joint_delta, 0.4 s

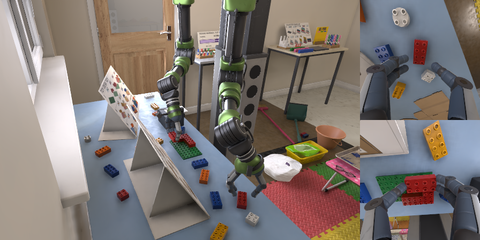R joints -50 -21 107 29 -58 131, 236 35 62, 1 -1 -100, 1 -100 1, 57, tips 0 -36 145, 12 39 147, -12 39 146. L joints 56 -19 107 -40 -85 -91, 167 472 62, 0 0 -100, -78 62 0, 46, tips 0 32 146, 12 -31 147, -12 -31 147. Torso joints 705. Base. Camera 624 928 660, -38 -80 -47, -91 42 1

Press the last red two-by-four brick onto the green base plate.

R491503467498526496485t500523493i500480496m500479496 L500500500500500500501t500500500i500500500m500500500 B500500500
